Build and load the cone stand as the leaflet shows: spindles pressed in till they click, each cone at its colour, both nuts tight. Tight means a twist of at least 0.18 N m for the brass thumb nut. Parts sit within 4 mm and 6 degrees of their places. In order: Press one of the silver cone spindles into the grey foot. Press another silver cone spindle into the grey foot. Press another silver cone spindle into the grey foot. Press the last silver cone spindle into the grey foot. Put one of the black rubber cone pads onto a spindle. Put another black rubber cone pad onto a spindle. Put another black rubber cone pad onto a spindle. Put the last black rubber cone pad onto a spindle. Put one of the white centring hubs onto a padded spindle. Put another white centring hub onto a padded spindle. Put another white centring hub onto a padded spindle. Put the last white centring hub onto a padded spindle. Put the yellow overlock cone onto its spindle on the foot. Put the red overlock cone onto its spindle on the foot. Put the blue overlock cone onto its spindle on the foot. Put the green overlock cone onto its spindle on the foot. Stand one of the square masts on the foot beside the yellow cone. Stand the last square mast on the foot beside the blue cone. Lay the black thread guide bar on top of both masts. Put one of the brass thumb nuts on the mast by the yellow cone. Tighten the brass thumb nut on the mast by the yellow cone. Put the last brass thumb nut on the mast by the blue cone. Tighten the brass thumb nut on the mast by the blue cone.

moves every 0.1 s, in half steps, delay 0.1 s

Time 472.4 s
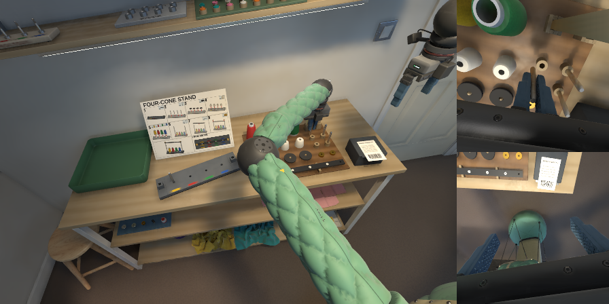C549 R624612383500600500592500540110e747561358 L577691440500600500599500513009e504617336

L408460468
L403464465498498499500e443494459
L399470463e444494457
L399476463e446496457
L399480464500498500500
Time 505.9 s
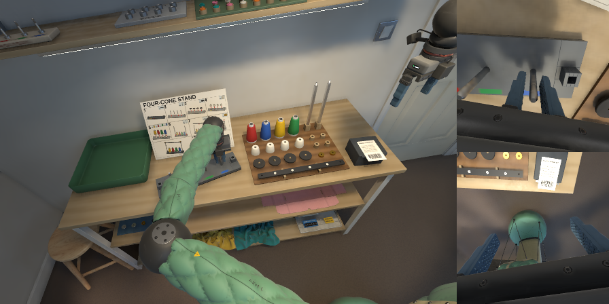C549 R624612383500600500592500540110e748561358 L469701408500600500598500519023e452624284

L504436497500500500540e509478509
L511434497500508500540e509480509
L523444492500518500540e508486511
L543448487500526500540e509482509
L565456486500532500500
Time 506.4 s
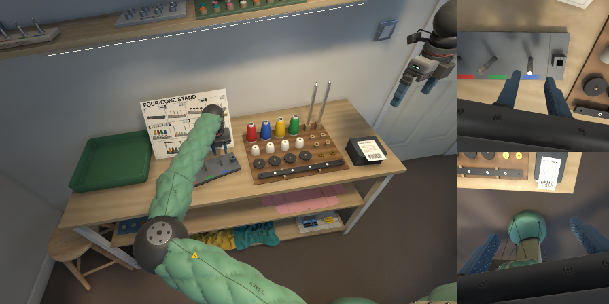C549 R624612383500600500592500540110e748561358 L472685407500600500599500510059e452616282

L578474486500536500500
L586492488500536500500
L589510492500536500500e515506531
L586522497500536500500e518508537
L580532501500536500500e520518543
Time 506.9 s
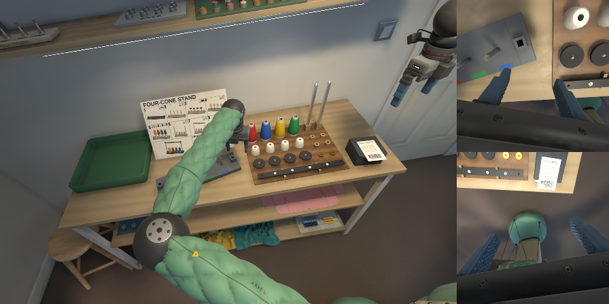C549 R624612383500600500592500540110e748561358 L495683405500600500597500476066e454615285

L575540505500536500500e522524547
L567542507501534498500
L556538506501528498500
L535522503500516500500
L518510501500508500500
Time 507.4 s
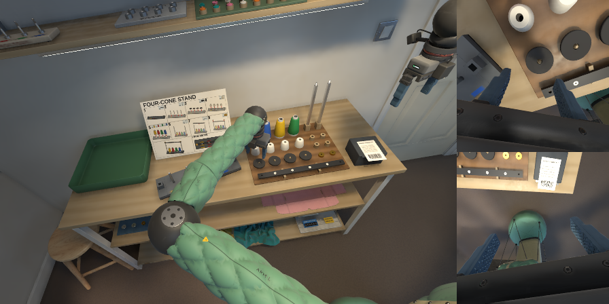C549 R624612383500600500592500540110e748561358 L513694406500600500586500448066e458620293

hold
hold
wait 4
L498498499
hold
hold
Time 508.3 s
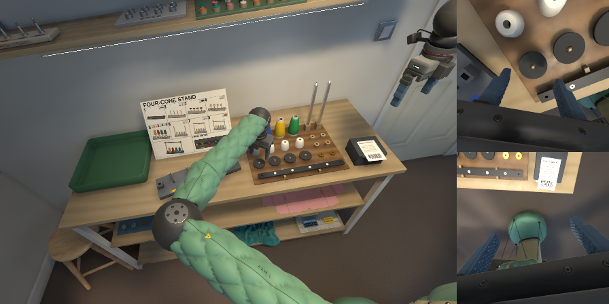C549 R624612383500600500592500540110e748561357 L514695407500600500585500447066e458620294

hold
L500512496
L501530494
L500550496e506526515
L499560497e509530521
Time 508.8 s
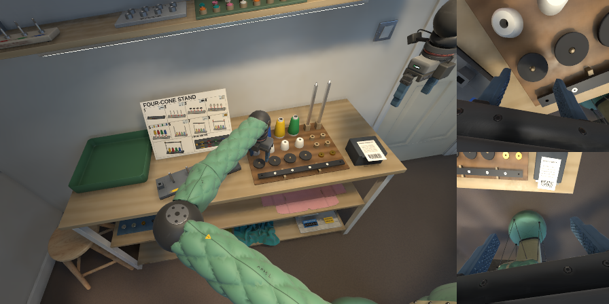C549 R624612383500600500592500540110e748561358 L514702406500600500585500447066e458623294

L499550497
L500534496
L501512498
hold
hold
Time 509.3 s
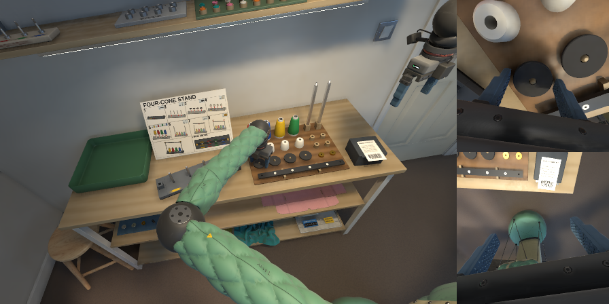C549 R624612383500600500592500540110e748561358 L514710406500600500585500447066e458627295

L499496497500500500460
L499498497500500500460
L499498497500500500460
L499496497500500500460
L499496497500500500490
L501496498500500500490
L501498498500500500490
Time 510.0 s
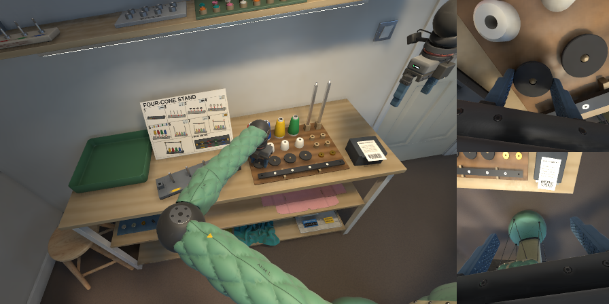C549 R624612383500600500592500540110e748561358 L514710406500600500584500447057e458627295

hold
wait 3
L499482497
L497466496
L489458494
L475454491e498486495
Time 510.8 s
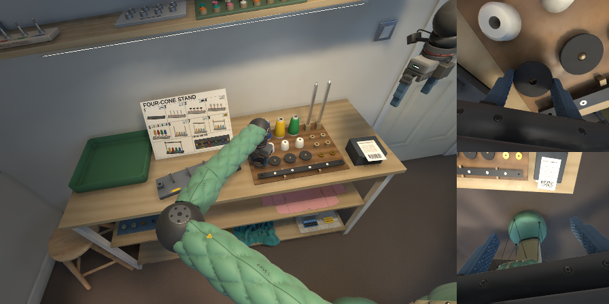C549 R624612383500600500592500540110e748561358 L514706406500600500584500446057e458625294

L449446485e489482478
L425442479e481484464
L413446475e478492461
L406450476e480494462
L401458477500496500500e482498463
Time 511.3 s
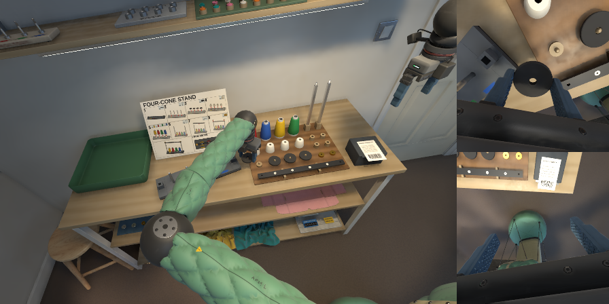C549 R624612382500600500592500540110e748561358 L496692402500600500585500447057e451620282

L400466479500492500500e485500469
L397472480500490500500e488500473
L399478481499490502500e491500479
L398482482499490502500e492508482
L398486482502490501500e493508484
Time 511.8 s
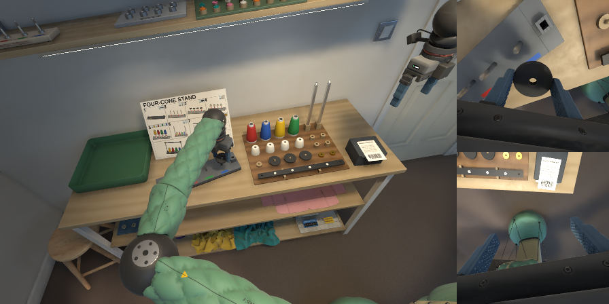C549 R624612382500600500592500540110e748561358 L467685397500600500588499453057e447619271

L398490482502490501500
L395490483499490502500
L394496480499490502500e498514504
L397502480500490500500e499512502
L396506477502490501500e499514506
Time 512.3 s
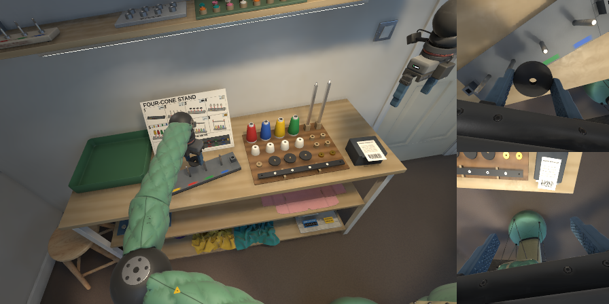C549 R623612382500600500592500540110e748561358 L437684392501600500592499462057e444621265

L403510476501492503500e501516507
L415514476499494502500e502518513
L434514479499496502500
L462508486
L484500491
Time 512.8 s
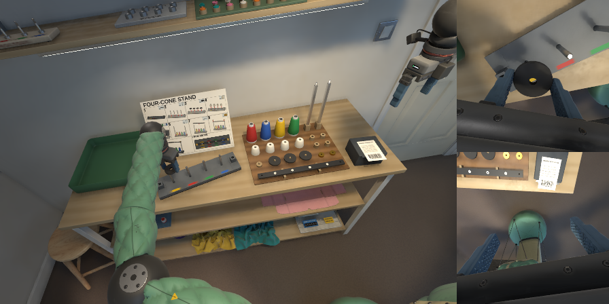C549 R623612382500600500592500540110e748561358 L414688387500600500595499468057e443624263

L496498495
hold
hold
hold
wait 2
L507494499
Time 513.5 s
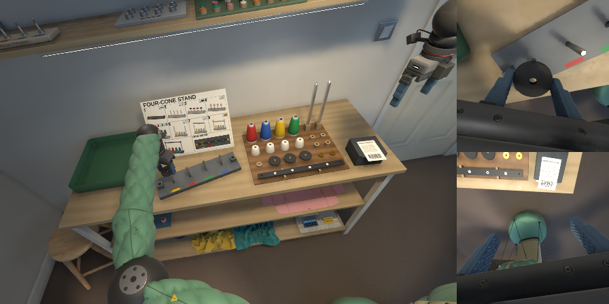C549 R623612382500600500592500540110e748561358 L412688386500600500595500468057e443624263

hold
hold
hold
L504506497
L504516497
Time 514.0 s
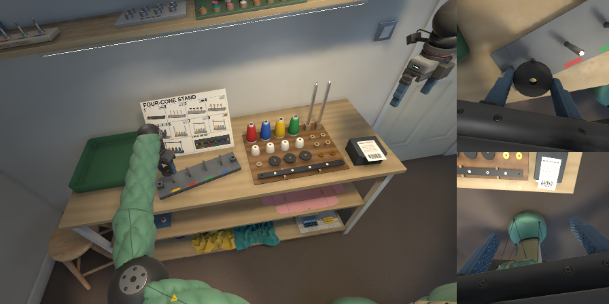C549 R623612382500600500592500540110e748561358 L413688387500600500595500468057e443624263

L504524497
L503528499
L503542499e506518522
L503554499
L503554499
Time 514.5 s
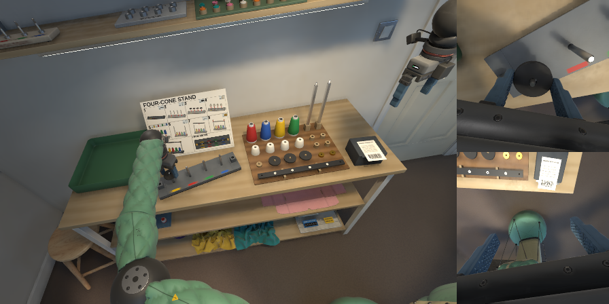C549 R623612382500600500592500540110e748561358 L413699386500600499595500468057e443628264

L503548499
L504532497
L504516497
L503504499
hold
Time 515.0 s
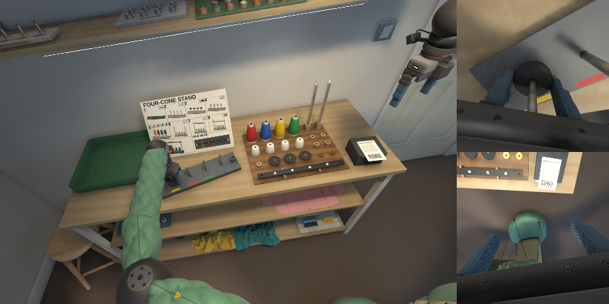C549 R623612382500600500592500540110e748561358 L413709386500600500595500468057e443632264

hold
L504496497500500500510
hold
hold
hold
hold
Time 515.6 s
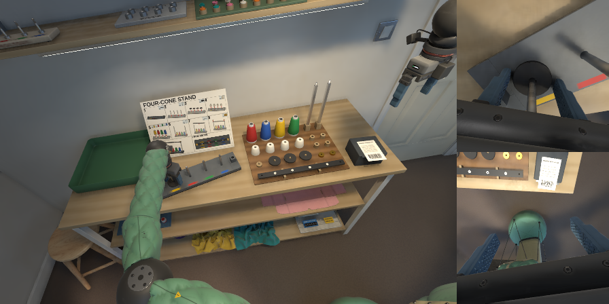C549 R623612382500600500592500540110e748561358 L413709386500600500595500468067e443632264

hold
L501480498
L503460499e506490517
L504438502e508478518
L508422507502502501500e508476518
L524414515500504500500e512474527
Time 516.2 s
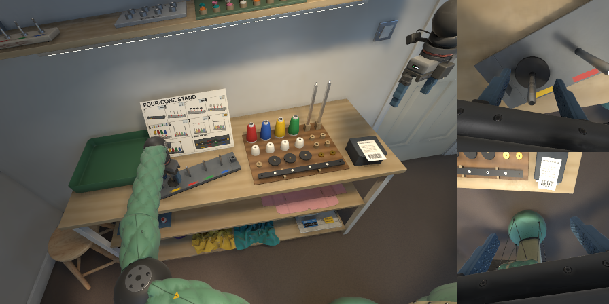C549 R623612382500600500592500540110e748561357 L413700387500600500595500467067e443627263

L544420524500506500500e515474536
L571436528500508500500e514480537
L593454526500508500500e513482530
L605472521500508500500
L606484515500506500500
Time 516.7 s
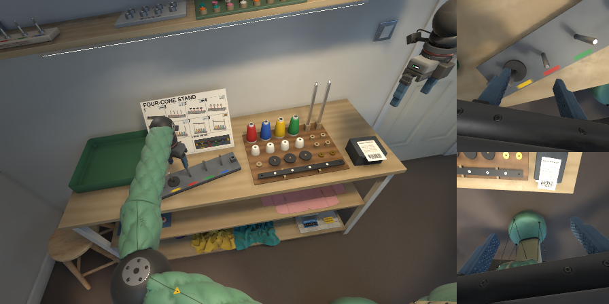C549 R623612383500600500592500540110e748561358 L431683393500600500592500461067e445620267

L606494511500506500500e510498524
L609498510501508498500e511496529
L612502509499508497500e513500535
L608504507498508499500e514504537
L612504509500508500500e515502538
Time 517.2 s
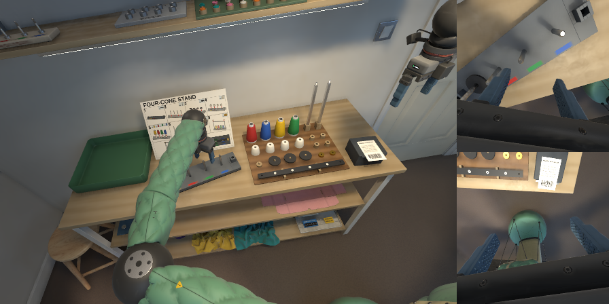C549 R623612382500600500592500540110e748561358 L457683396500600500590500456067e446619269

L610504508500506500500e518500542
L610506508501506498500e520504547
L607508509501508498500e521504548
L606508511500508500500e525506555
L607508513500506500500e529504559
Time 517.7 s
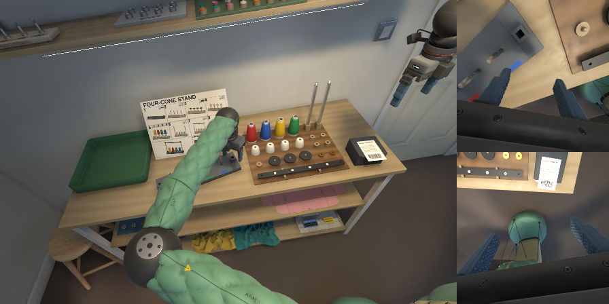C549 R624612382500600500592500540110e748561358 L490686399500600500586500449067e451617280

L608512519e534506567
L604514523501502498500e538508571
L601518528e542510573
L599524527500502500500e545516575
L583520523e543516567
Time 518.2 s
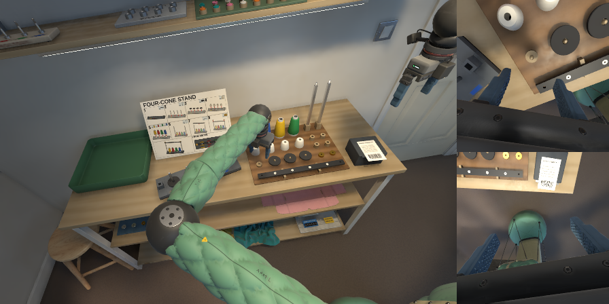C549 R624612383500600500592500540110e748561358 L520691405500600500584500446067e461618297

L566516518e534516551
L543510510e525512537
L519504503
hold
hold
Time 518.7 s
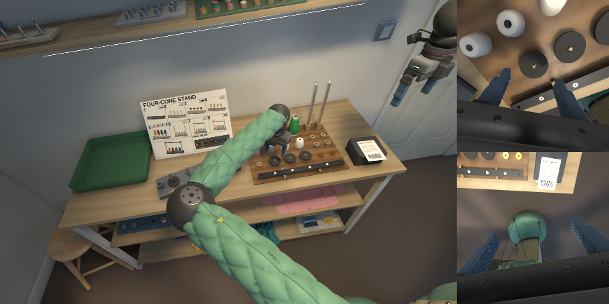C549 R624612383500600500592500540110e748561357 L533695409500600500584500446067e466618303

hold
hold
hold
hold
L496498495
hold
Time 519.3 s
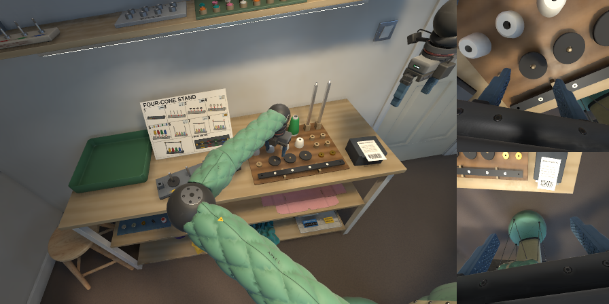C549 R624612383500600500592500540110e748561357 L533695409500600500584500446067e465619303

hold
hold
L502512496
L503532495
L500550496
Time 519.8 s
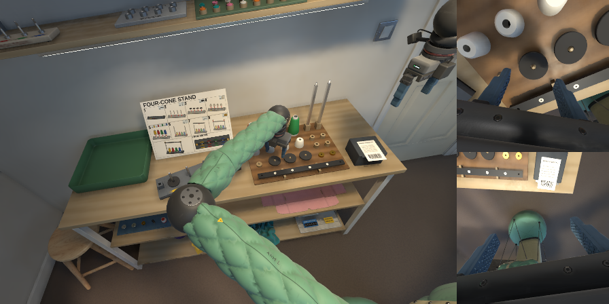C549 R624612383500600500592500540110e748561358 L533699409500600500584500446067e465621303

L499558497e506538515
L499552497e507532516
L499532497e507526513
L499514497e506518510
Le508510511
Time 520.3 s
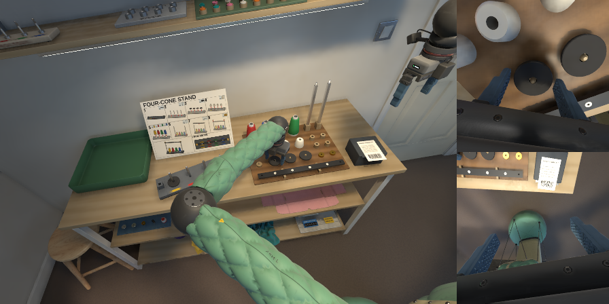C549 R624612383500600500592500540110e748561358 L533711409500600500584500446067e465626305

hold
L499496497500500500460
L499498497500500500460
L501498498500500500460
L501498498500500500490
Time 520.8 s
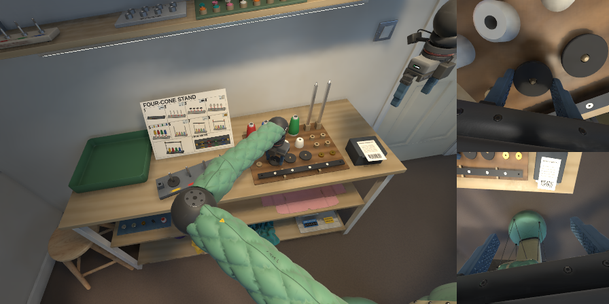C549 R624612383500600500592500540110e748561357 L533710409500600500584500446057e466626305

L499498497500500500490
L499498497501500498490
hold
L499498497500500500500
hold
hold
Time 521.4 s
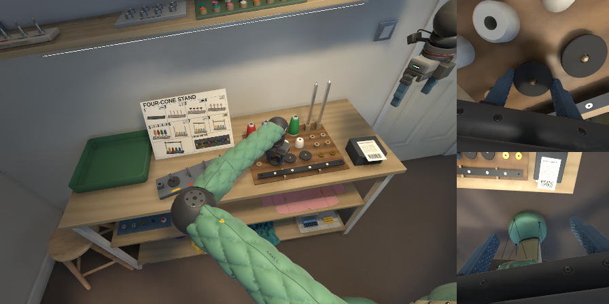C549 R624612383500600500592500540110e748561357 L533710409500600500584500446057e466626305

hold
L499482497
L497468496
L489460496
L474458493
L447456489500496500500e487484479
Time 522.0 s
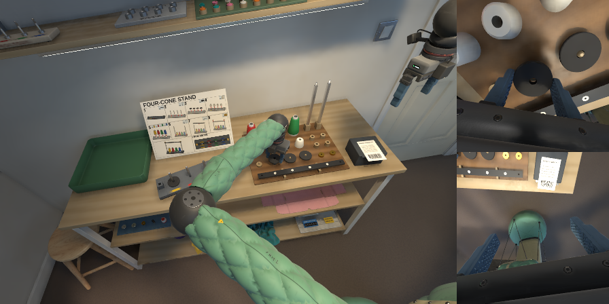C549 R624612383500600500592500540110e748561357 L531704408500600500584500446057e464623302

L421454486500494500500
L407456483500492500500
L402460483500492500500e476494461
L398464482500492500500e477494462
L398470482500492500500e477502462
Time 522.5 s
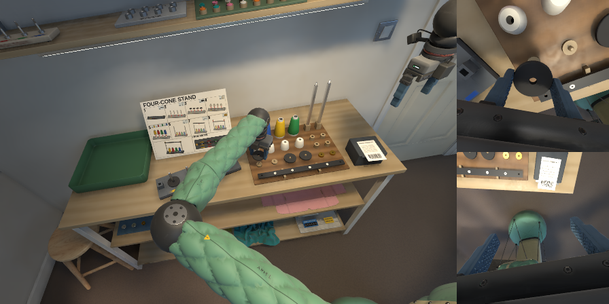C549 R624612383500600500592500540110e748561358 L508693405500600500587500451057e455619289

L401472482500492500500e480506466
L399472481500490500500e483500468
L399476481499490502500
L396476481499492502500
L396478481500492500500e489504478
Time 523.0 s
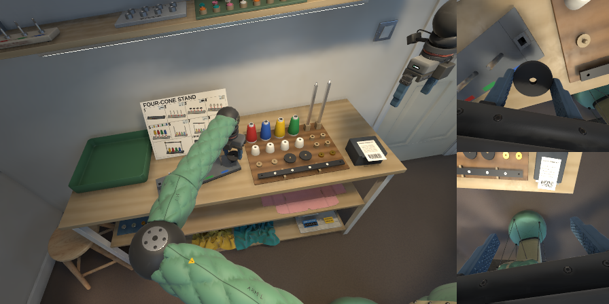C549 R624612383500600500592500540110e748561358 L479687401500600500591500459057e449619277

L399480481502492501500
L399482481501492503500
L397490480499490502500e494512490
L396502481500492500500e497510494
L401512482
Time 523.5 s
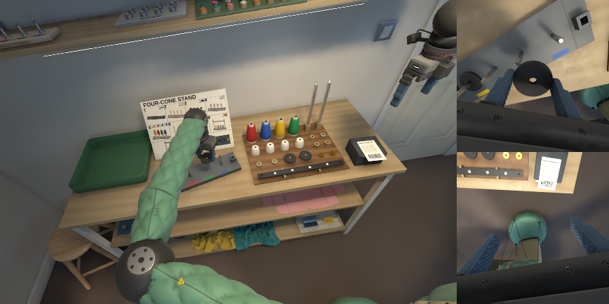C549 R624612382500600500592500540110e748561358 L450683396501600500594499467057e446619269

L417516484499498502500
L435518489
L461512492
L484502496502500501500
L495496497
